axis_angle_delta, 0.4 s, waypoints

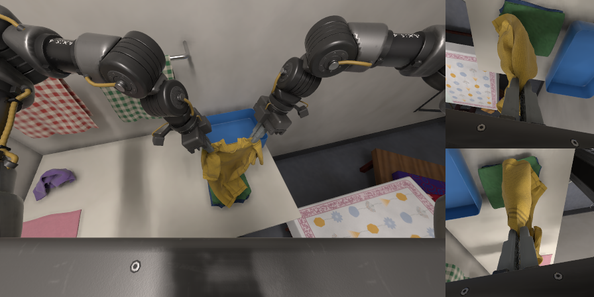R 445 -102 342, -13 36 -93, -95 -32 0, 4. L 409 41 342, 6 -38 -92, 98 18 -1, 4. Base. Head 0 56. Camera 122 0 760, 56 0 -83, 0 -100 0

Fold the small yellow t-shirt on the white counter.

right position: -1.7 -0.6 5.8; rotation: -0.39 0.92 0.00 4.0; gripper: 0.3
left position: -1.9 -0.4 5.8; rotation: -0.08 1.00 0.02 4.2; gripper: 0.2
base: 0.0 0.0 0.0
